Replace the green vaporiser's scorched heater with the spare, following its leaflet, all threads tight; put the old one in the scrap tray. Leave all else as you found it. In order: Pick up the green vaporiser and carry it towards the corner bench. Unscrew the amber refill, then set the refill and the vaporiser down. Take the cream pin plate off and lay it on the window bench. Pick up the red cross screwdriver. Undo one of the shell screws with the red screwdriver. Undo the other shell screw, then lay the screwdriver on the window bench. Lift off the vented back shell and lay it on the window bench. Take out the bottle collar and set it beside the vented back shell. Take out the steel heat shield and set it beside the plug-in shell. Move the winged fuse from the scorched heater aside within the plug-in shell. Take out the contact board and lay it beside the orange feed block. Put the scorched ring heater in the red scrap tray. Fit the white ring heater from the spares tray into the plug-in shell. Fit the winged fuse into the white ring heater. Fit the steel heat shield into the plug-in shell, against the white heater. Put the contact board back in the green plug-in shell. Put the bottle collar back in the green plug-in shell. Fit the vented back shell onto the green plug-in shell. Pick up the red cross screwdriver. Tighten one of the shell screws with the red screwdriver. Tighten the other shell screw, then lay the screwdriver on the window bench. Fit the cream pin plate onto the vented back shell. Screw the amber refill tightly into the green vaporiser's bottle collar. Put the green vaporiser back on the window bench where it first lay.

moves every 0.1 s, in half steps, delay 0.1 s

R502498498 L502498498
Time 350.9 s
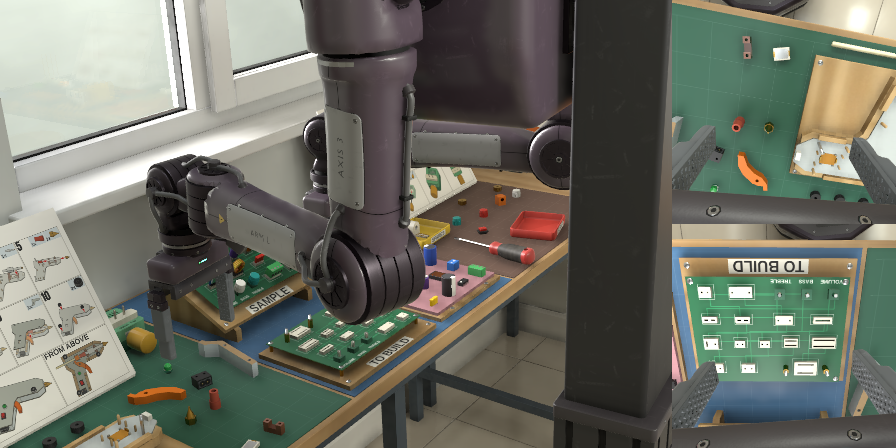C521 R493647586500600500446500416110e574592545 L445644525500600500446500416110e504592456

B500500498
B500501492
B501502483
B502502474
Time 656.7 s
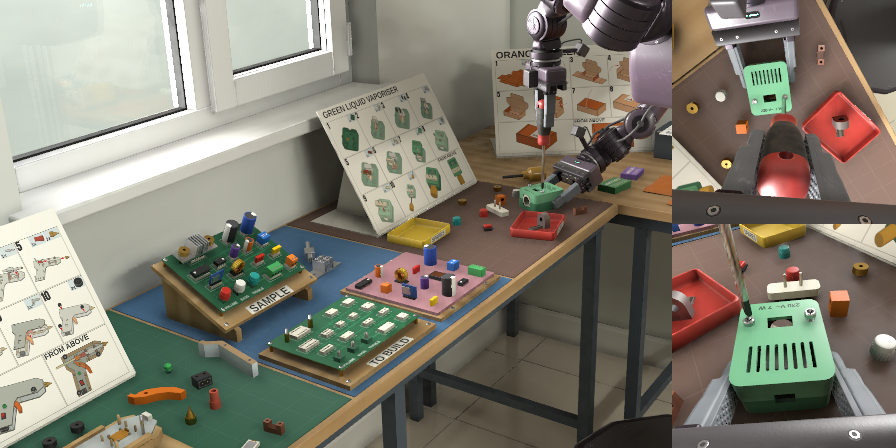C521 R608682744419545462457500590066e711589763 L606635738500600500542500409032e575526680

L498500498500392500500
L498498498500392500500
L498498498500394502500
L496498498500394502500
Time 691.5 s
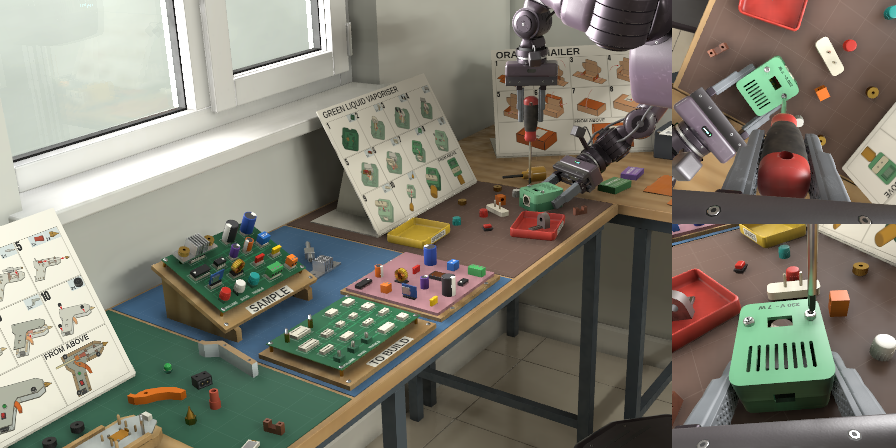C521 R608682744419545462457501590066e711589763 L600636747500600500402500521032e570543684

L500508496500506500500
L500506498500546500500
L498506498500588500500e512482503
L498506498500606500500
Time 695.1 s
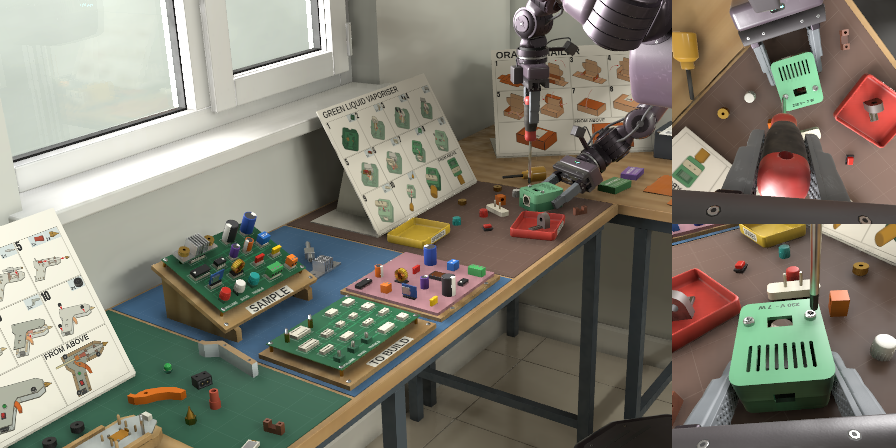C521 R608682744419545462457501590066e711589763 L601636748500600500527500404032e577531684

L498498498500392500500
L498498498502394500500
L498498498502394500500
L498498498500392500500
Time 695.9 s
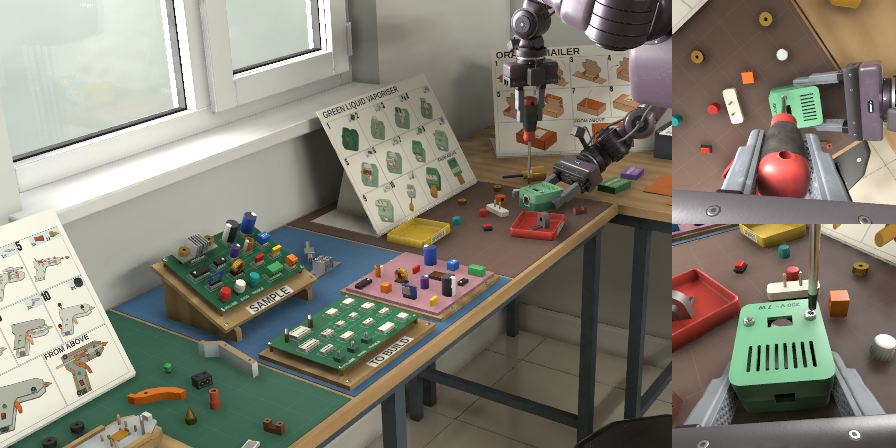C521 R608682744419545462457501590066e711589763 L600636749500600500593500536032e571542684

L498498494500394500500e502498500
L500498494500392502500e500504500
L500498494500392502500e502504502
L500498494500392500500e500506502
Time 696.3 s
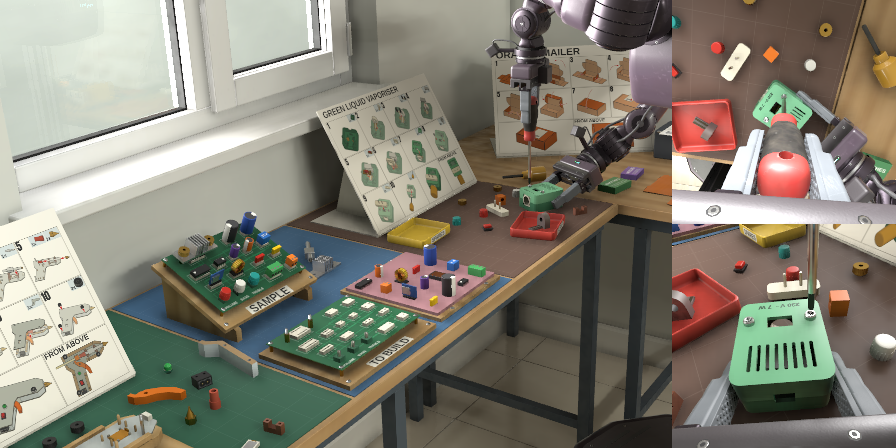C521 R608683744419545462457501590066e711589763 L600635748500600500546501589032e571542684

L500498494502392500500e500500500
L500500494502392500500e502502502
L500498496500392500500e504500502
L502498496500392500500e506500504
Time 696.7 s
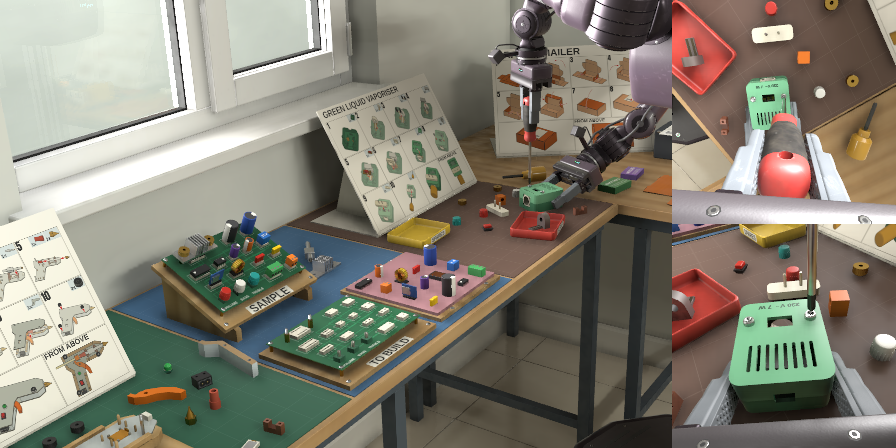C521 R608683744419545462457501590066e711589763 L600636748500600500455500589032e570542684

L502498496500392500500e506500504
L502498496500392500500e502504502
L502498496500400500500e504500502
L500498496500438500500
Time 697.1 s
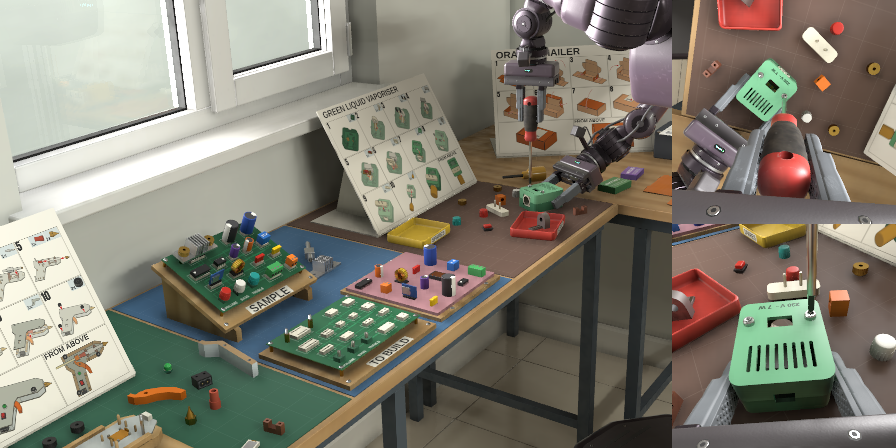C521 R608683744419545462457501590066e711589763 L600636747500600499404500529032e570541684

hold
hold
hold
L500502498
L500504498
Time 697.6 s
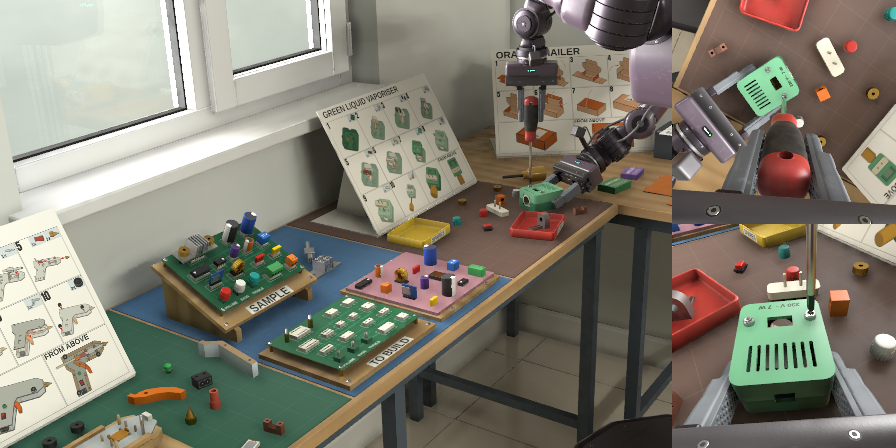C521 R608683744419545462457501590066e711589763 L600636747500600499402500520032e570542684

L500506496
L500508496502506500500
L500506496502546500500e510488503
L498506498500588498500
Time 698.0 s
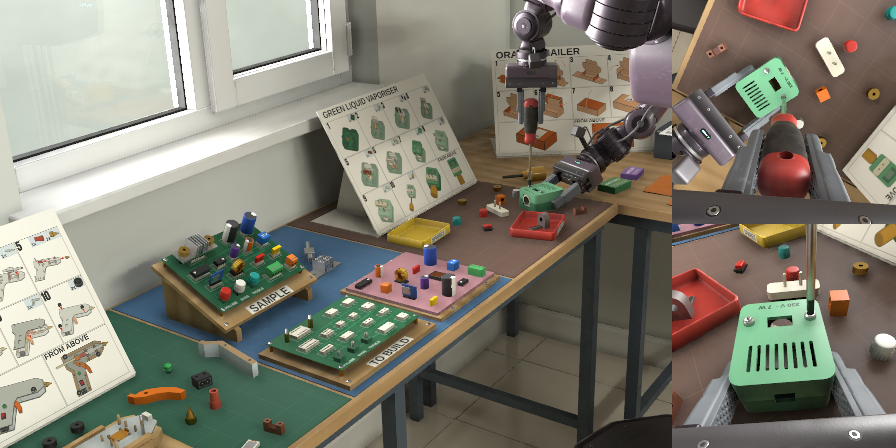C521 R608683744419545462458501591066e711589763 L600637747499600499404500527032e571541684

L498506500500604498500
L498504498500608500500e520474504
L498502498502610500500
L498502498502610500500e522472502
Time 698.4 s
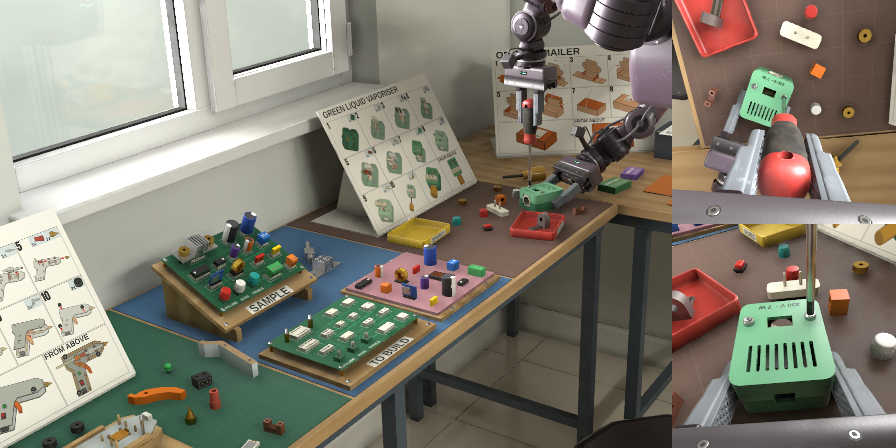C521 R608683744420545462458501591066e711589763 L600637748500600499443501582032e574536684

L498504500500610500500
L498504500500610500500
L498504500502608500500e514490503
L500504498502608500500e506502504
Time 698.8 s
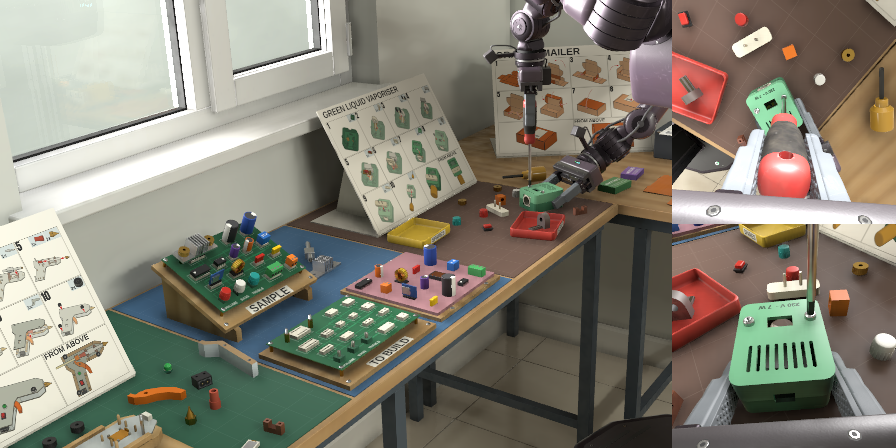C521 R608683744419545462458501591066e711589763 L600637748500600499533501594032e579529685

L500504500502610500500e504506504
L500504500502610500500e500508504
L500504500502608500500e500508504
L500504500502608500500e502506504
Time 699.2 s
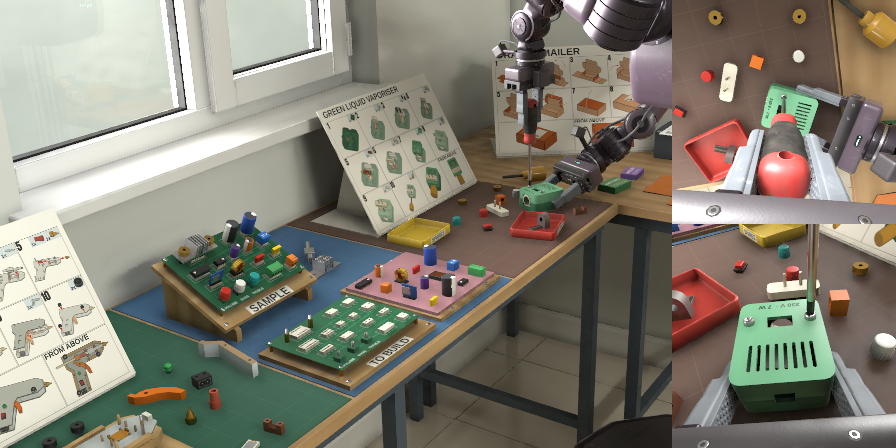C521 R608683744419545462458501591066e711589763 L600637749500600499592501539032e580530685

L500504500502608500500e502504502
L500504498502610500500e500504502
L500504498502610500500e500506502
L500504498502608500500e500506502
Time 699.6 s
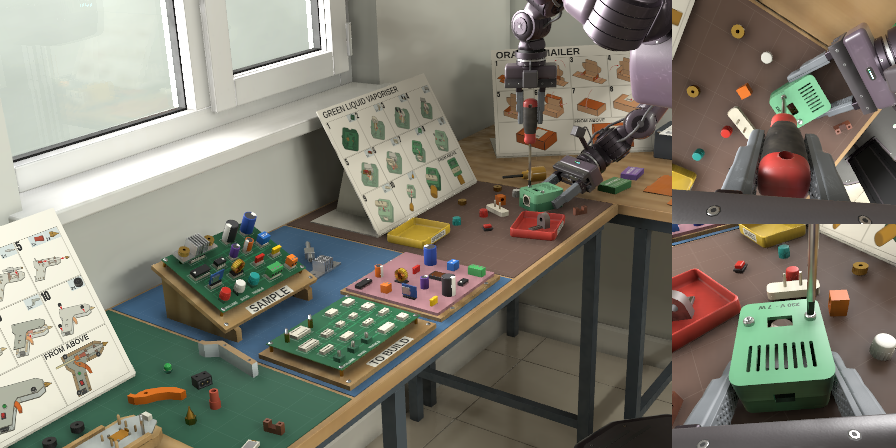C521 R608683744419545462458501591066e711589763 L601637749500600499591500458032e580530685

L500504498502608500500e498506502
L500504498502610500500e500504502
L500504498502610498500e502502502
L500504496502608498500e502502502
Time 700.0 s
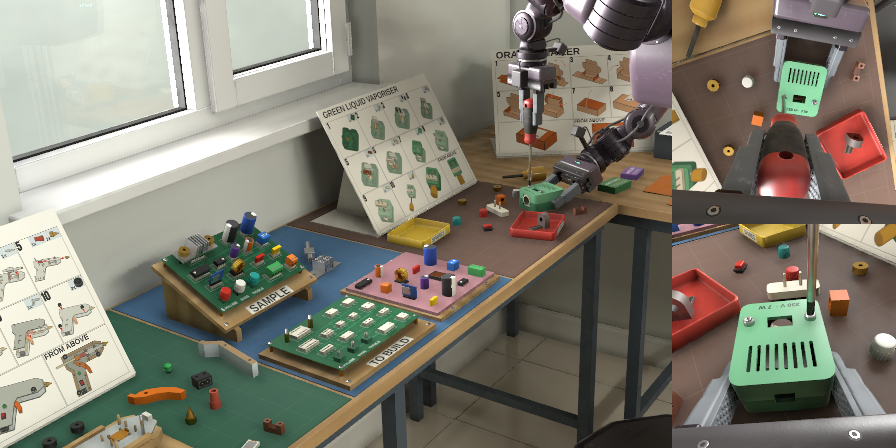C521 R608683744419545462458501591066e711589763 L601637748500600498530499405032e580529685

L502504496504608500500
L500504496504602500500e514488501
L500504498502564500500
hold
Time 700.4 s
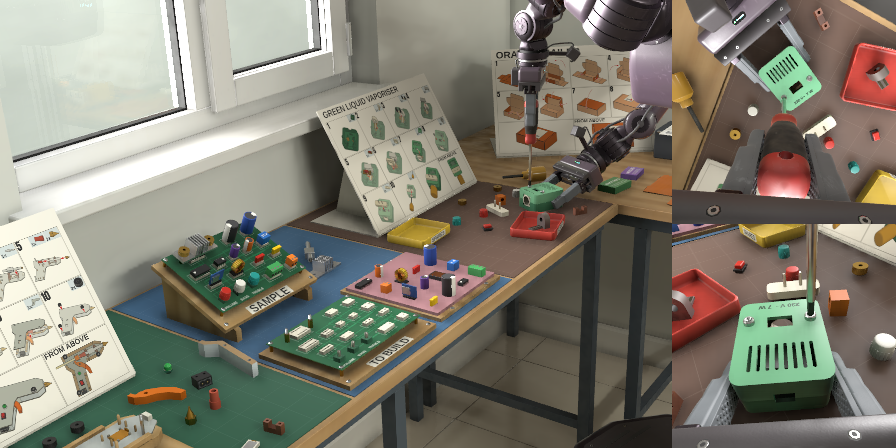C521 R608683744419545462458501591066e711589763 L601637748499600499461499408032e582527685

hold
hold
L500494498
L500488498504494500500
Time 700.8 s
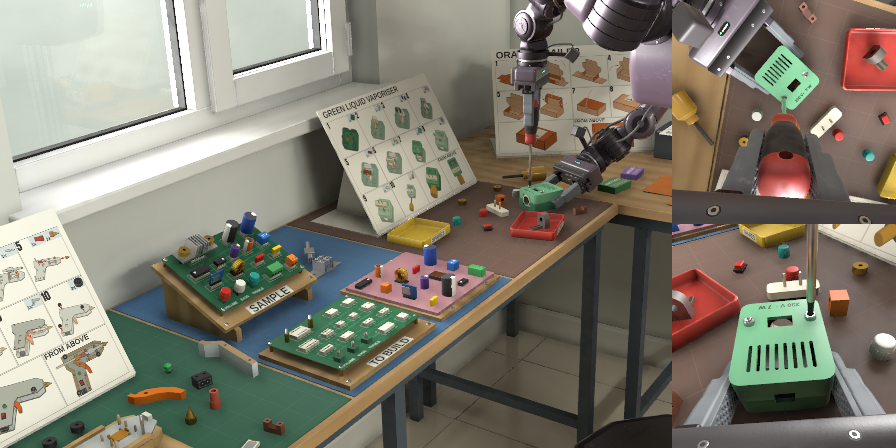C521 R608683744419545462458501591066e711589763 L601637748499600499453498412032e583526685

L500488500502454500500
L500494498500412500500
L500498498502396500500
L498498500502394500500
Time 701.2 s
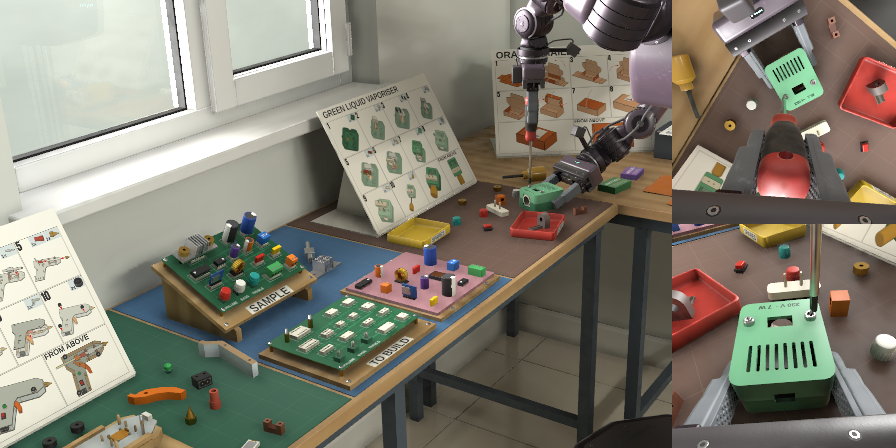C521 R608682744419545462457501590066e711589763 L601636749499600500506500400032e579530685

L498498498500392500500
L498498498500392500500
L498498498502394500500
L498500496502394500500
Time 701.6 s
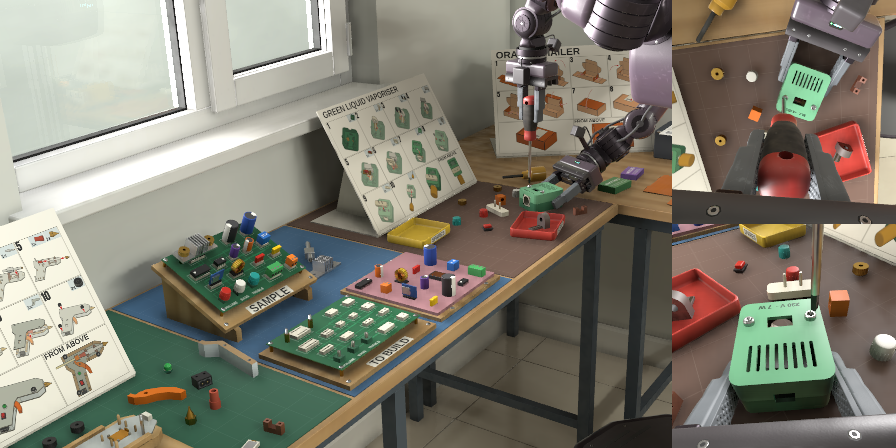C521 R608683744419545462457501590066e711589763 L601636749500600500578500437032e574537685

L498498496500392500500
L498498498500392500500
L498498498500392500500e500512504
L498498496500392500500e502502502
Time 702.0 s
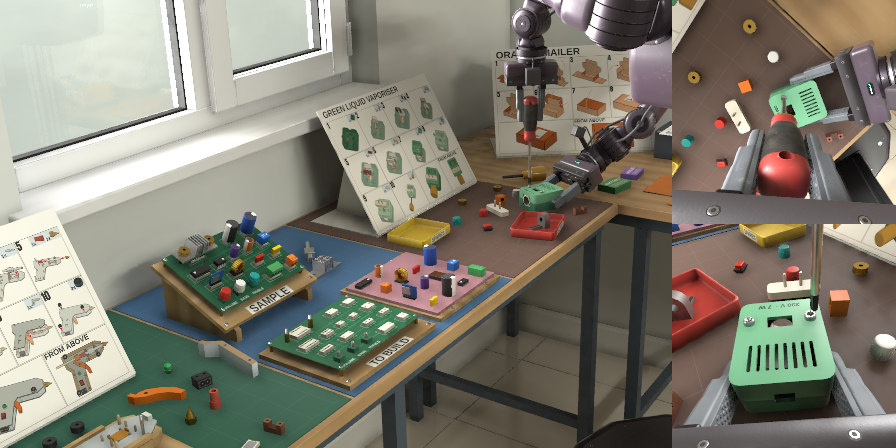C521 R608683744419545462457501590066e711589763 L600636749500600499599500516032e571542685

L498498494502392502500e502502502
L498500494500392502500e502500500
L498498494500392500500e504500502
L500498494500392500500e502498500
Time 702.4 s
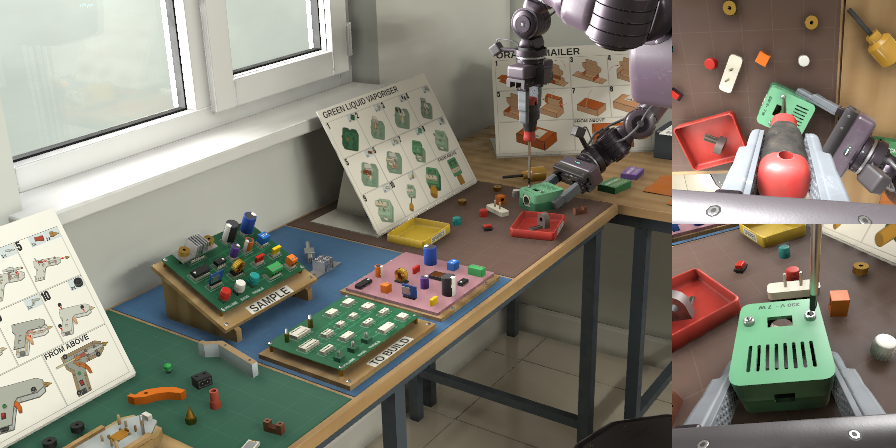C521 R608683744419545462457501590066e711589763 L600636748500600499555501584032e571542684

L500498496502392500500e502500502
L500498494500394500500e500506502
L500498494500392500500e504500502
L500498494500392500500e504500502
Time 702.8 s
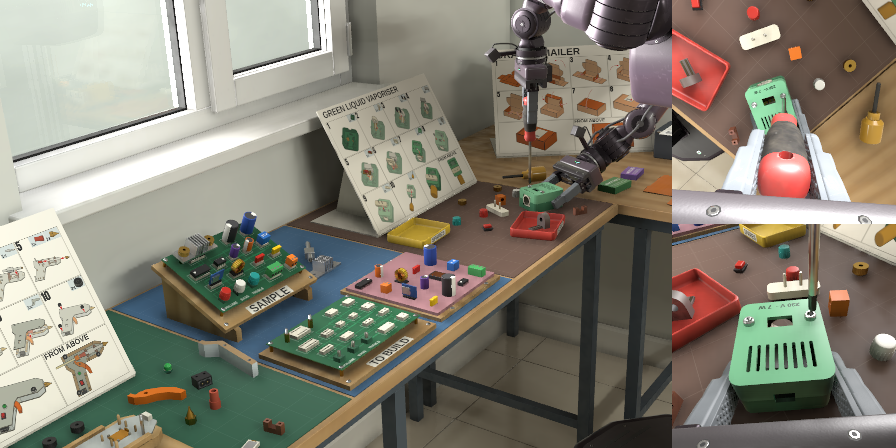C521 R608683744419545462457501590066e711589763 L600636748500600500475500597032e570542684

L502498496500392500500e502504502
L502498496500392500500e504504504
L502498496500392500500e502504502
L502498496500400500500e504500502
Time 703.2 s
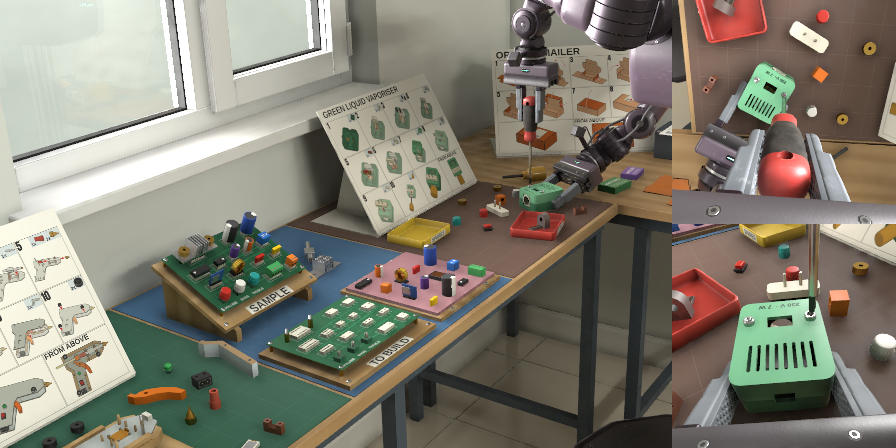C521 R608683744419545462457501590066e711589763 L600636748500600500412500547032e570542684

L500498496500438500500
hold
hold
L500498496500500500500
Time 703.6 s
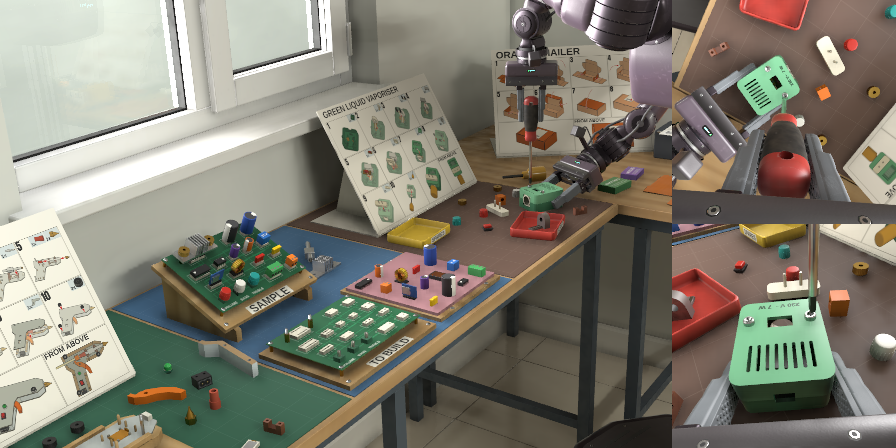C521 R608683744419545462457501590066e711589763 L601636748500600499402500521032e570542684

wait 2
L500502496
L498506494
L498508496
L498508496502506500500
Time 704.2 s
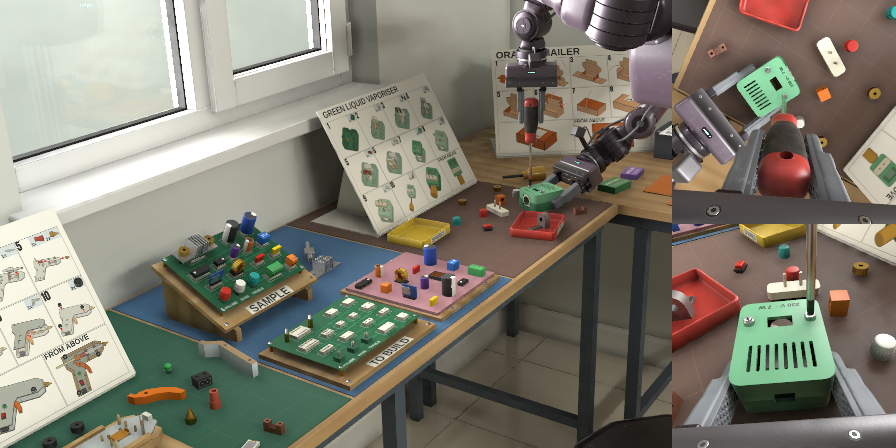C521 R608683744419545462457501590066e711589763 L600637747500600499402500521032e570543684

L500506496502540500500e508490503
L498506498500578500500
L498506498500596500500
L498504498500598500500e518476503
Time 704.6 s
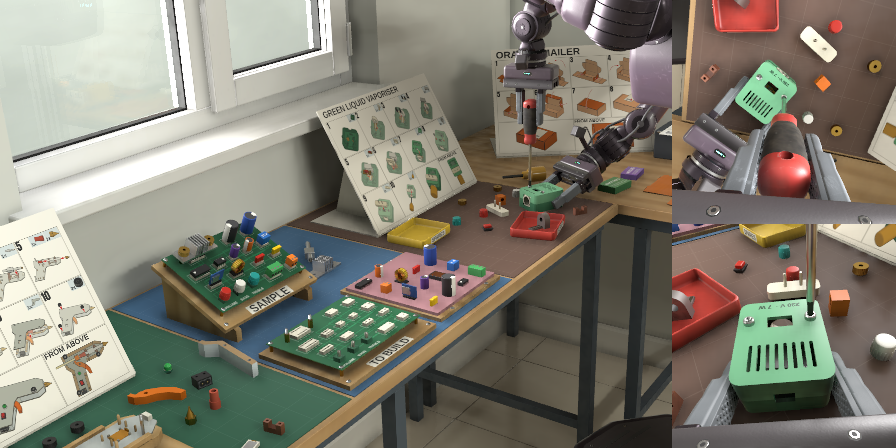C521 R608683744419545462458501591066e711589763 L600637747500600499424500565032e572539684

L498504498502598500500
L498504498502598500500
L498504500500600500500e524476504
L498504500500600500500
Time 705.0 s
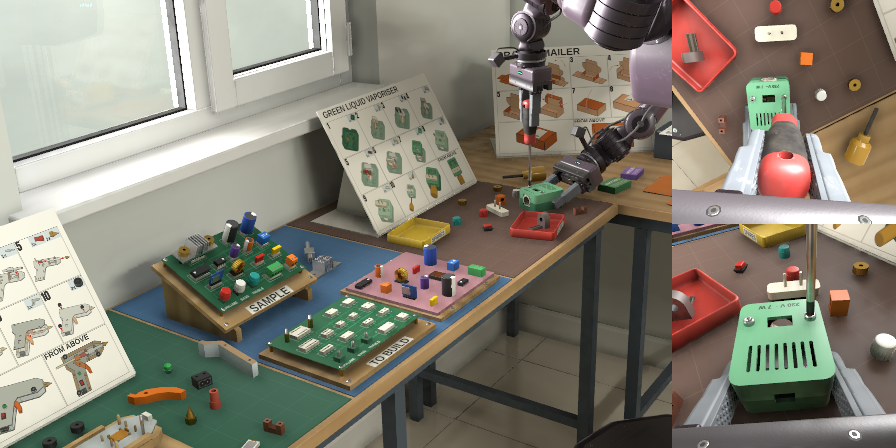C521 R608683744419545462458501591066e711589763 L600637748500600499489501599032e576532684

L500504498502598500500
L500504498502598500500e514492503
L498504498502598500500e506504504
L498504500502598500500e502508506
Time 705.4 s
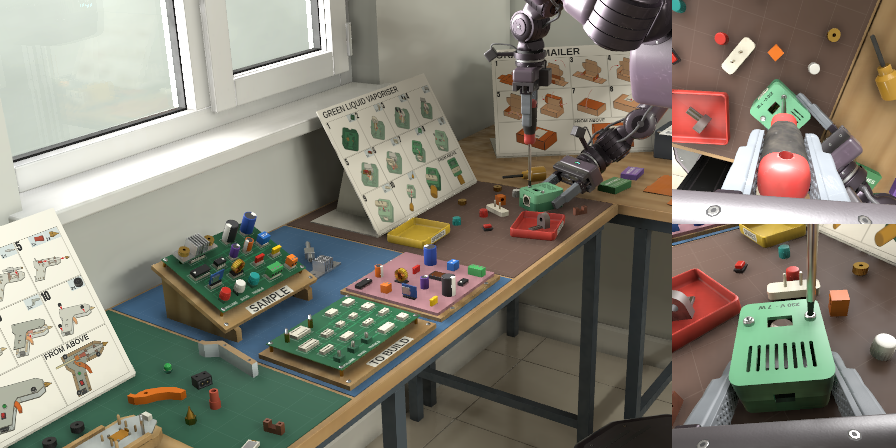C521 R608683744419545462458501591066e711589763 L600637748500600499560500580032e579529684

L500504500502600500500e504506506
L500504500502600502500e506506506
L500504498502600502500e504506504
L500504498502600500500e502508504
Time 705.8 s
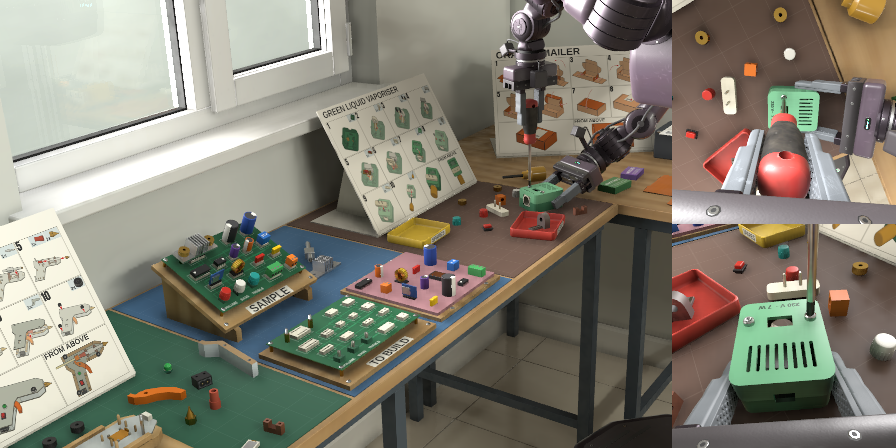C521 R608683744419545462458501591066e711589763 L600637748500600499598500518032e580530685

L500504498502600500500e502506504
L500504500502600500500e504504504
L500504498502600500500e502506504
L500504498502594500500e502506504
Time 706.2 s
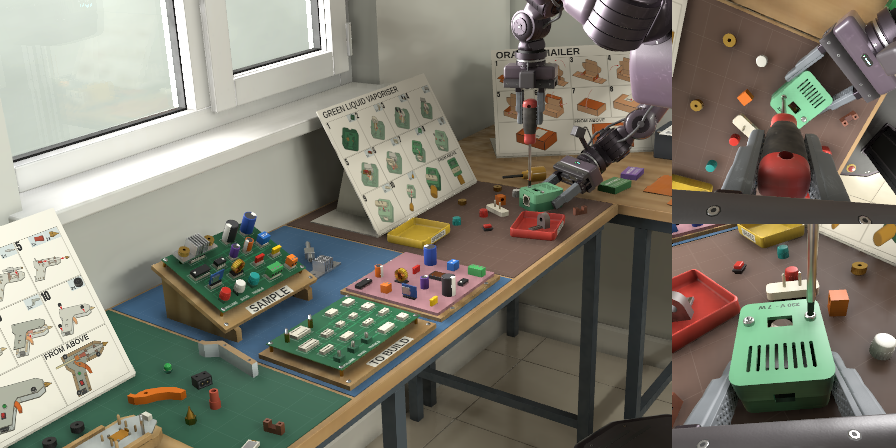C521 R608683744419545463458501591066e711589763 L600637749500600499584499446032e580530685

L500504498502560500500
hold
hold
hold
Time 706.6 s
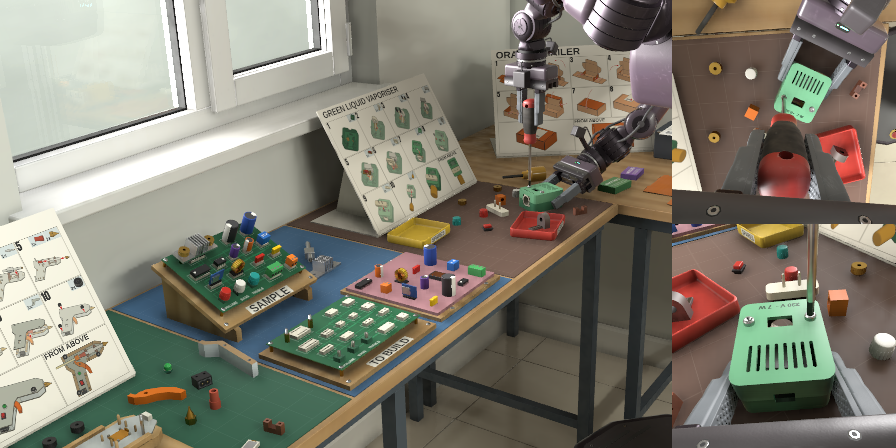C521 R608683744419545463459501591066e711589763 L600637749500600499569499427032e580529685

L500504498502486500506
L500502498502472500500
L498490498502478500500
L496480494504488502500
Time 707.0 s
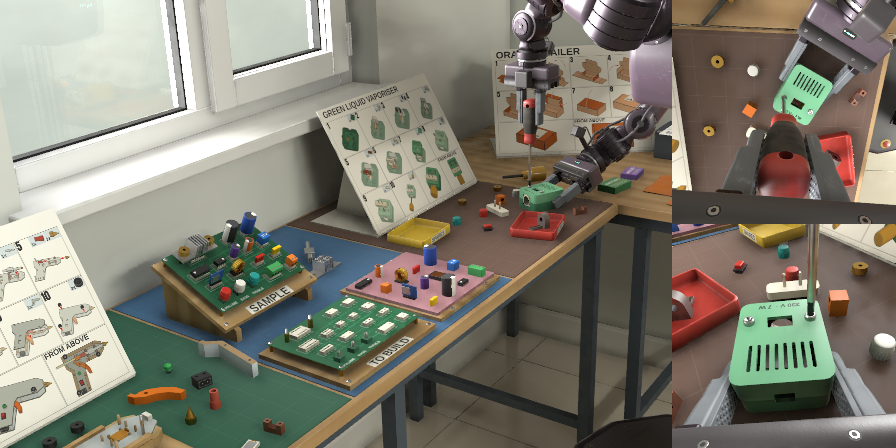C521 R608683745419545462457501591066e711589763 L600637749500600499578499437032e579530685

L484484477513484509500
L469496454523474516500
L455502434535462521500
L446504422544452525500
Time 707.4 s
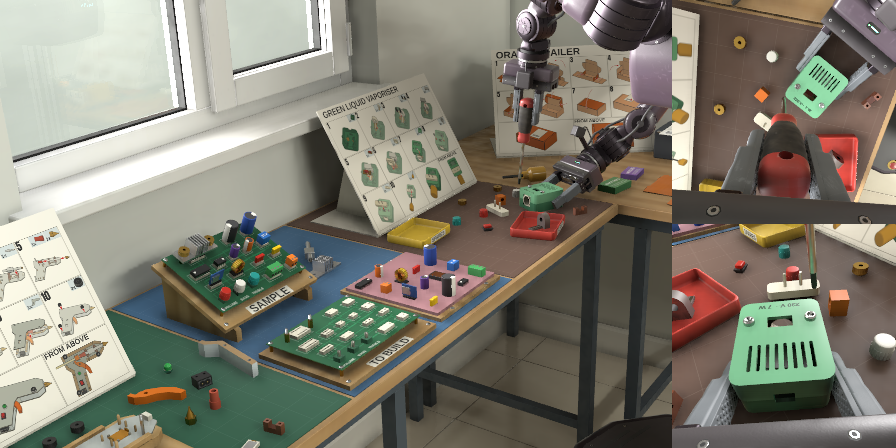C521 R608683744419545462457501590066e711589763 L594635740487598515587518455032e570526676

L442504415550450524500
L442502413551452518500
L446504412540452503500
L449508408529454490500e440522439
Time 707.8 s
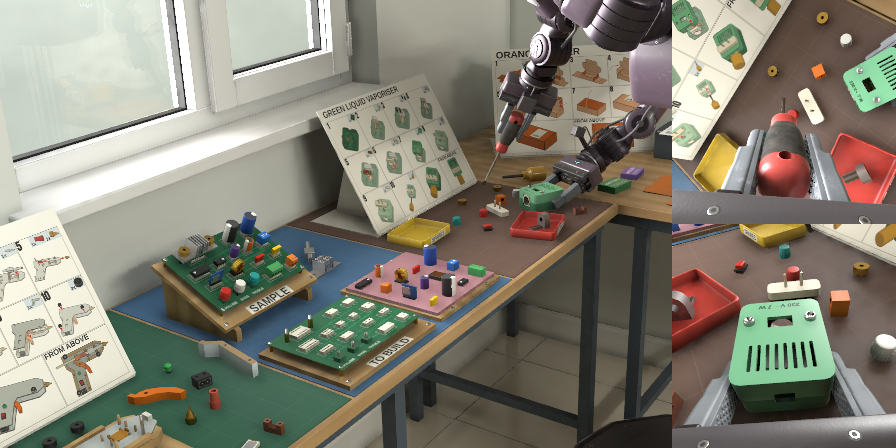C521 R608682744419545462457501590066e711589763 L582636721466586539593537500032e560525665

L447510406521454484500e415548407
L447510404520454479500e407574375
L447510404520454479500e423572352
L449510406520456479500e452560338
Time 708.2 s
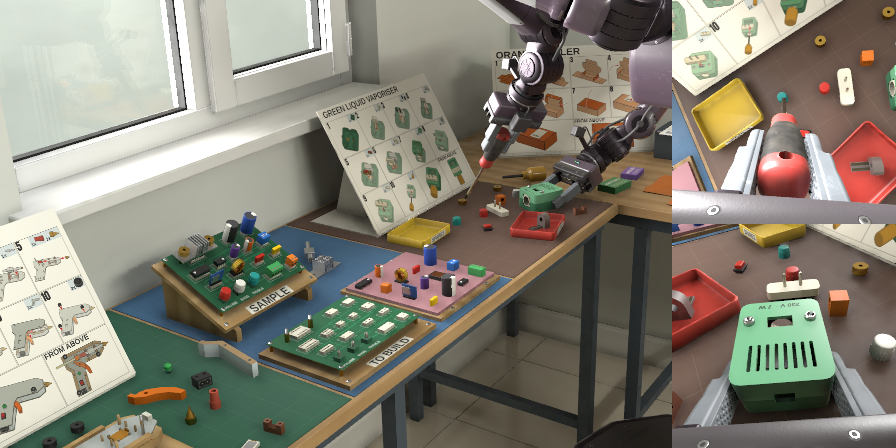C521 R607683744419545462457501590066e711589763 L570639700465584540590520538032e542538639

L458518417517458481500e475568332
L469528433515464483500e496576345
L481544460511472487500e506568400
L493552487507482490500e507554456
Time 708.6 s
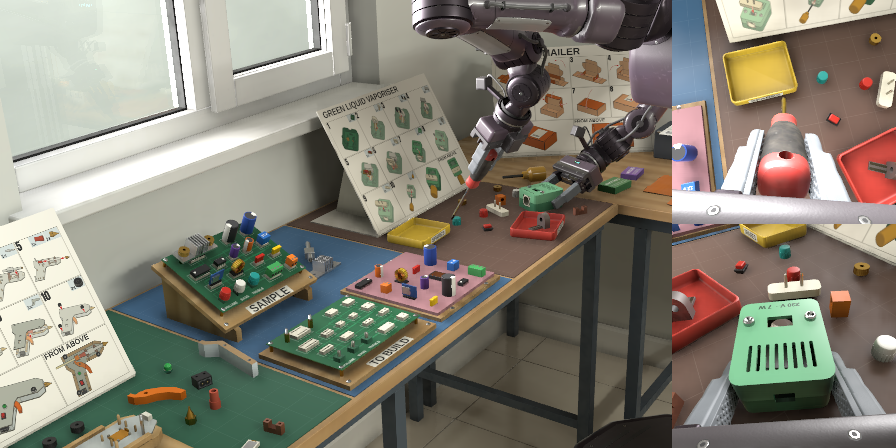C521 R607682744419545462457500590066e711589763 L562646686464584540578503563032e540553607

L500546500504490496500e501544484
L504536498500496498500e498532494
L517532483493500491500e500522500
L528532468485502485500e498516506
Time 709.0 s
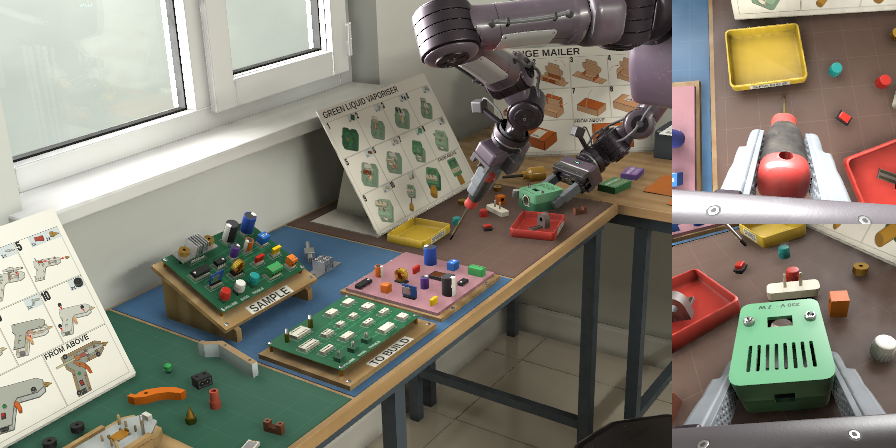C521 R607683744419545462457501590066e711589763 L563655685466586538575500566032e540561605

L535542461477500480500e492518523
L537550459472500476500
L535558461470500474500
L531562462472500476500
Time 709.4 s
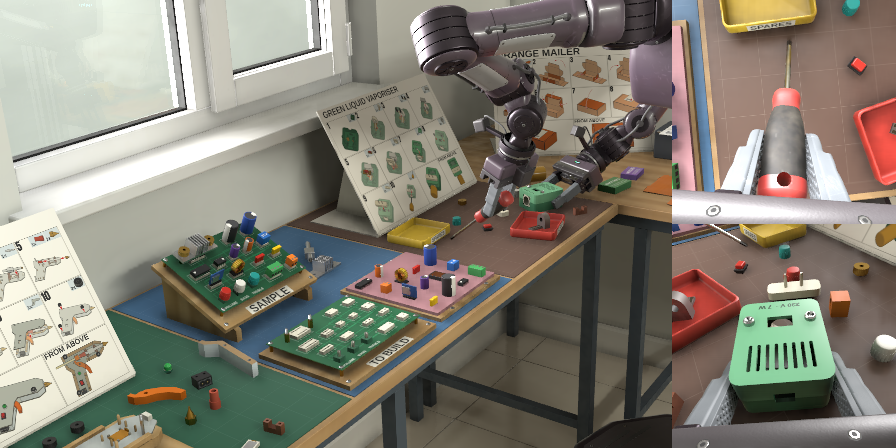C521 R607682744419545462457501590066e711589763 L570664677479595524575500566032e539564608

L528562468474500476500
L524560472474500476500
L518554479479500482500
L513548485487500489500
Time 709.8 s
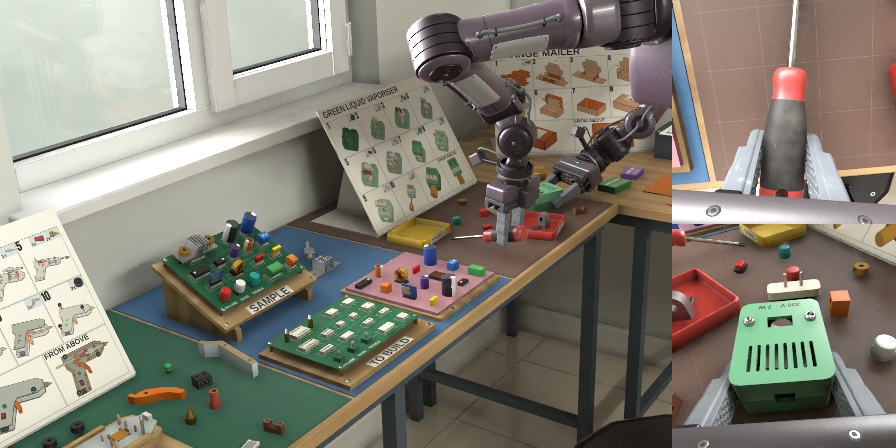C521 R607683744419545462457501590066e711589763 L576679670497600503575500566032e538569619

L509536491492500493500
L504524494498500498510
L502512496500500500506
hold
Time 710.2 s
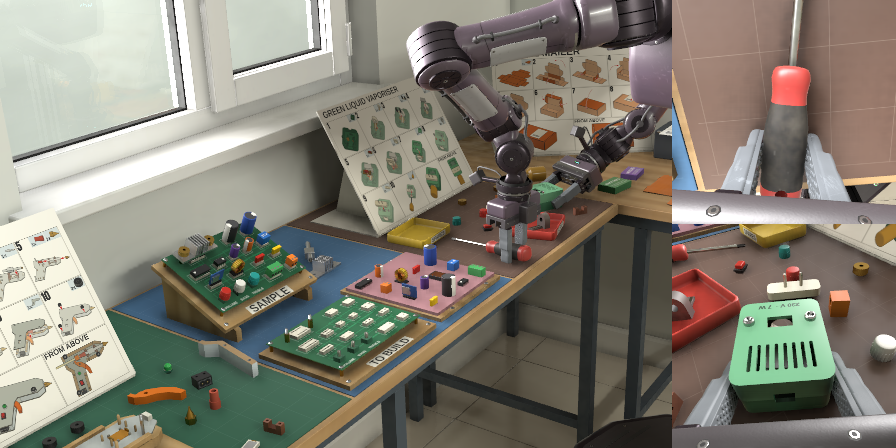C521 R607682744419545462457501590066e711589763 L577685669499600501575500566032e539572621

hold
hold
hold
hold
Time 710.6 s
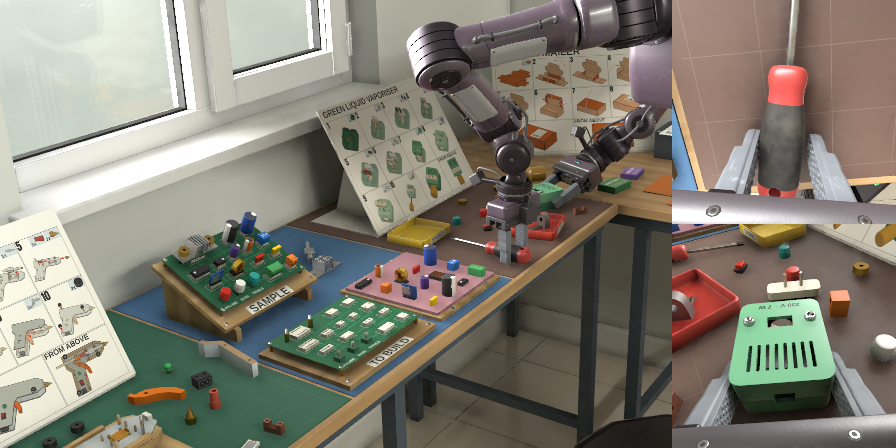C521 R607682744419545462457501590066e711589763 L577685669500600500575500566038e539572621

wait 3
L500482500
L500462498
L500454498e497474492
L502454500500498500539
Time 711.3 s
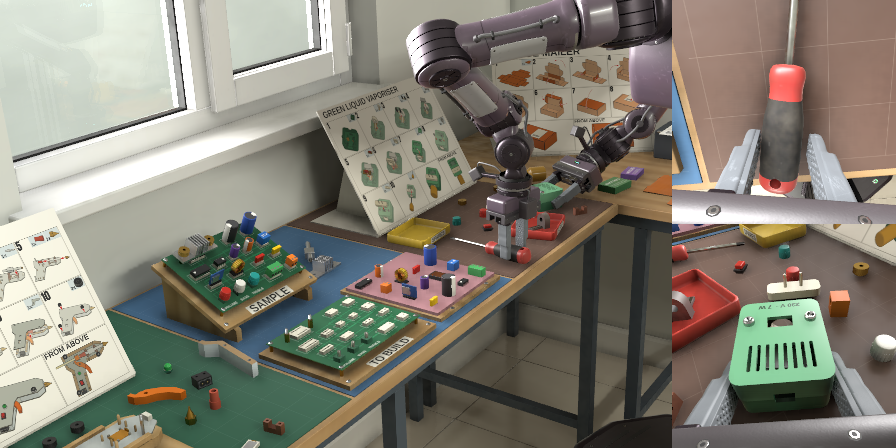C521 R607683744419545462457501590066e711589763 L577680669500600500575500566038e538569619

L503452510500488500500
L502454526500474500500
L504470558500462500500
L505486587500454500500
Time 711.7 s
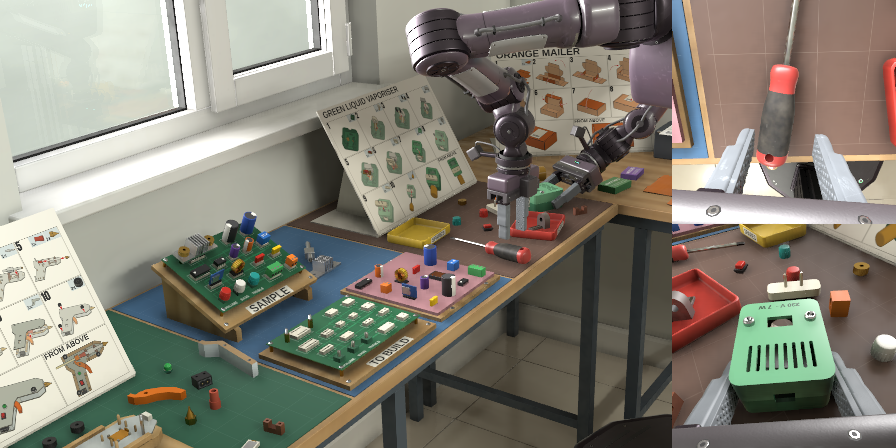C521 R607682744419545462457501590066e711589763 L577671672500600501568500574055e538566620

L506496601498448500500
L506498605500448500500
L506498605500448500500e521506594
L506498603500448500500
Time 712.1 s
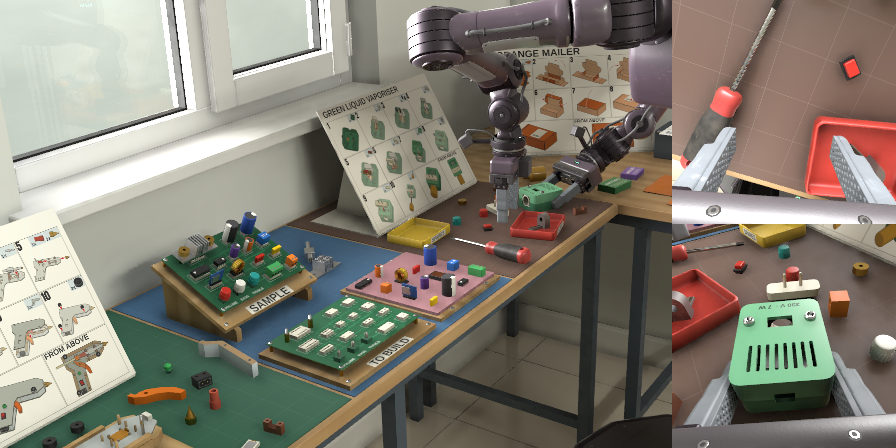C521 R607683744419545462457501590066e711589763 L578669697500600500531500595077e541568645

L506498603502448500500
L506498601502448500500
L505498595502452500500
L503498589502456500500
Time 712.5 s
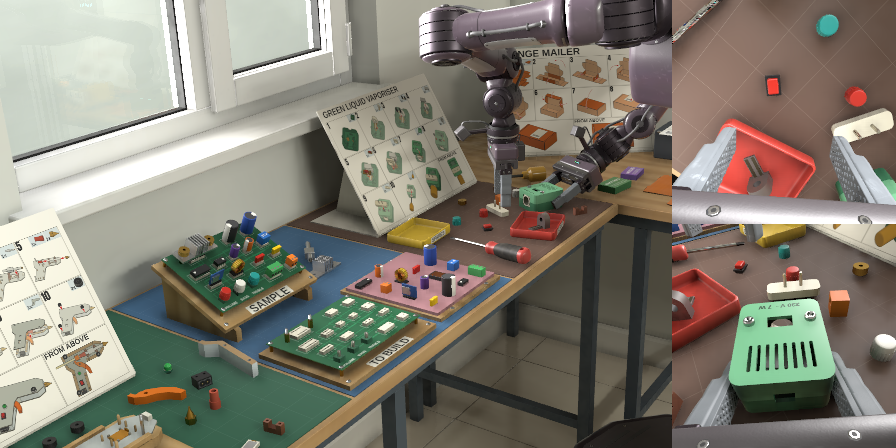C521 R607683744419545462457501590066e711589763 L579669717500600500495500600077e546570658

L502504574500460500500
L504514558500466500500
L502524532502474500500
L499530508502480500500
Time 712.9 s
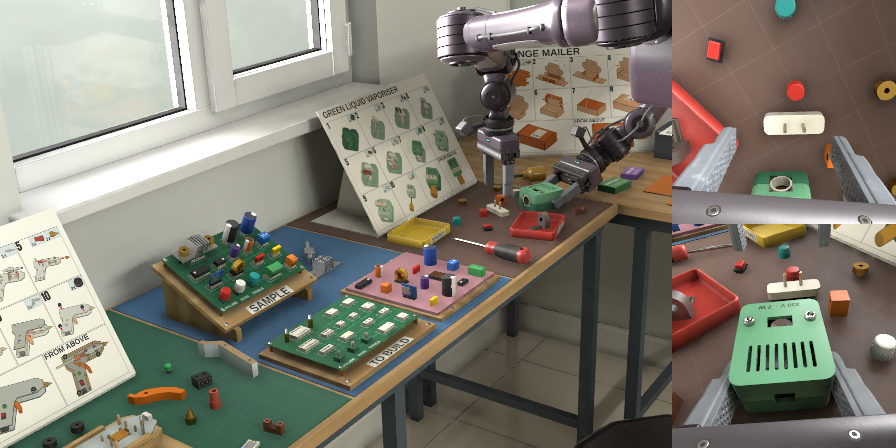C521 R608683744419545462457501590066e711589763 L580671736500600499463501593077e556575672

L498520498
L500506496502498502500
hold
L500498498500500500500
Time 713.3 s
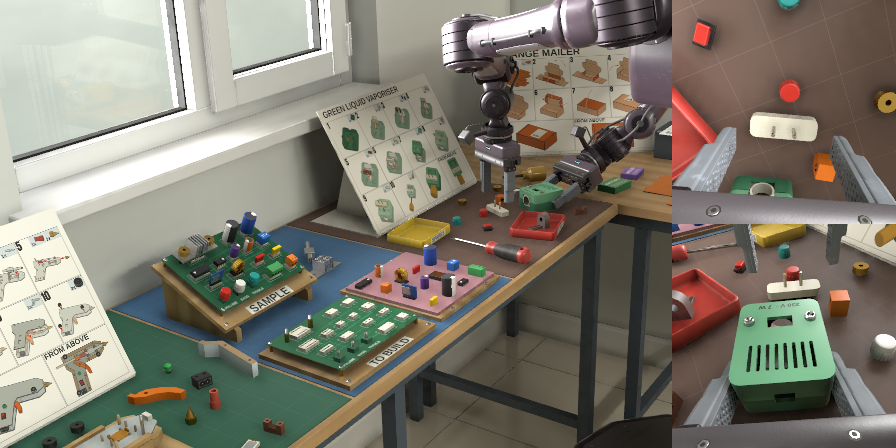C521 R608683744419545462457501590066e711589763 L580675736499600500456500590077e557577672

hold
hold
L500518498
L498538498
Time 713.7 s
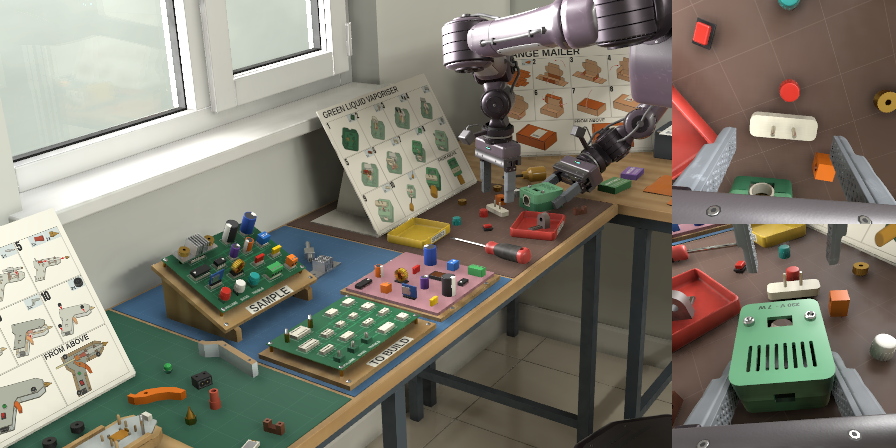C521 R608683744419545462457501590066e711589763 L580675736500600500456500590077e557577672

L498540498
L498530498
L500514498
hold
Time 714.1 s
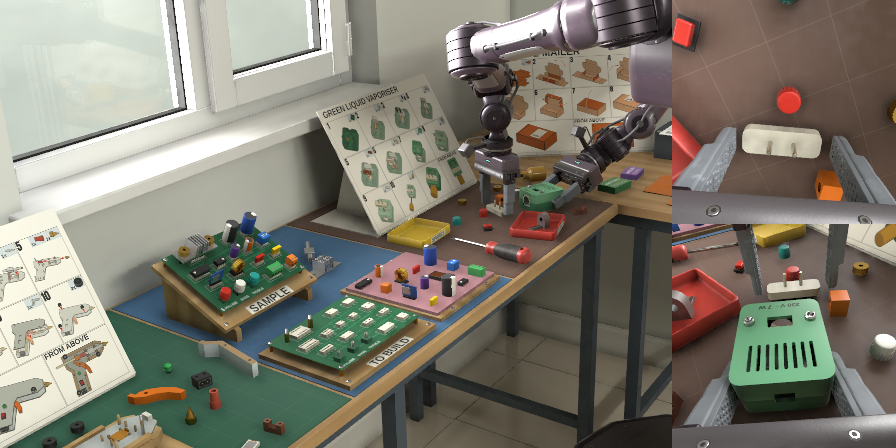C521 R608683744419545462457501590066e711589763 L580684736500600500456500590077e559581673

hold
L500498496500502500460
L500500498500502500460
L500500498500500500460
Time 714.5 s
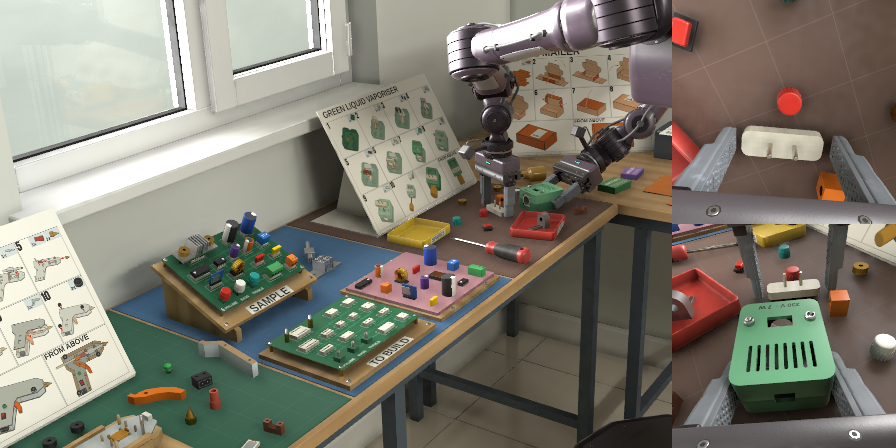C521 R608683744419545462457501590066e711589763 L580684736500600500457500590077e559581673

L500498496500500500460
L500498496502500500460
L498498498502500500490
L500498498500500498490
